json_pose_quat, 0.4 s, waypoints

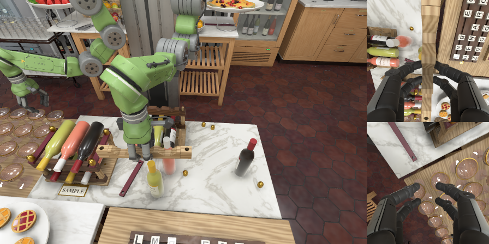R 265 -510 206, 0 0 -100, 91 -42 0, 31, tips 18 -23 146, 18 24 146, -18 23 147, -18 -23 146. L 579 97 347, 0 0 -100, 100 7 0, 17, tips 18 17 145, 18 -16 145, -18 -17 145, -18 16 145. Base. Camera 886 233 809, -69 -5 -73, -7 100 0
{"right": {"position": [0.265, -0.510, 0.206], "rotation": [0.000, -0.842, -0.539, 0.000], "gripper": 0.031, "thumb": [0.018, -0.023, 0.146], "index": [0.018, 0.024, 0.146], "middle": [-0.018, 0.023, 0.147], "ring": [-0.018, -0.023, 0.146]}, "left": {"position": [0.579, 0.097, 0.347], "rotation": [0.000, -0.683, -0.730, -0.001], "gripper": 0.017, "thumb": [0.018, 0.017, 0.145], "index": [0.018, -0.016, 0.145], "middle": [-0.018, -0.017, 0.145], "ring": [-0.018, 0.016, 0.145]}, "base": [0.000, 0.000, 0.000]}

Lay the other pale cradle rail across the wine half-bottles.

{"right": {"position": [0.264, -0.509, 0.207], "rotation": [-0.003, -0.842, -0.539, -0.001], "index": [0.018, 0.023, 0.146]}, "left": {"position": [0.495, 0.060, 0.315], "rotation": [-0.001, -0.662, -0.750, -0.003], "gripper": 0.003, "thumb": [0.018, -0.012, 0.129], "index": [0.018, 0.025, 0.119], "middle": [-0.018, 0.025, 0.119], "ring": [-0.018, -0.025, 0.118]}}
